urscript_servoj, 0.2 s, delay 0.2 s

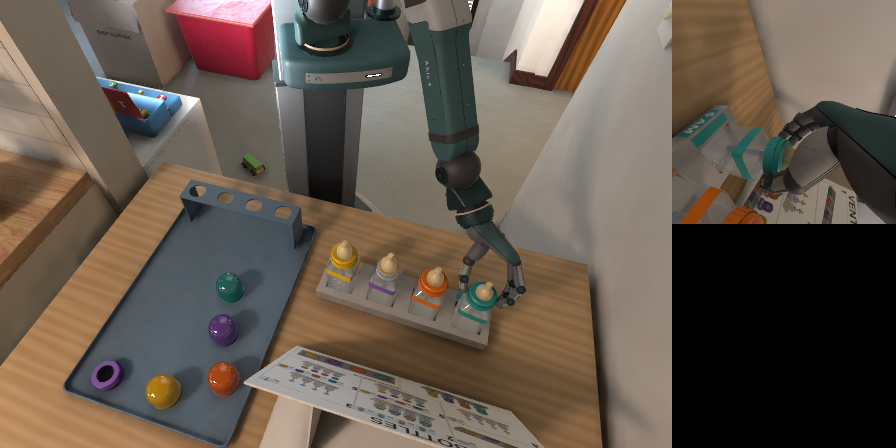R joints -20 50 98 -20 -53, 691 214 131, 54 -31 -78, 50 86 0, 53, tips 15 14 125, 21 82 126, 4 82 125. Torso joints 708. Base. Camera 1001 -118 812, -59 10 -80, 14 99 2
servoj([-0.3536, 0.8669, 1.7150, -0.3429, -0.9243])
rq_move(114)
set_thumb([0.015, 0.014, 0.125])
set_index([0.021, 0.082, 0.126])
set_middle([0.004, 0.082, 0.125])
set_torso([0.708])
set_base([0.000, 0.000, 0.0000])

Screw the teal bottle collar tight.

servoj([-0.3245, 0.8827, 1.5526, -0.0032, -0.4442])
rq_move(162)
set_thumb([0.016, 0.021, 0.124])
set_index([0.021, 0.077, 0.126])
set_middle([0.004, 0.079, 0.125])
set_base([0.000, 0.000, -0.0002])
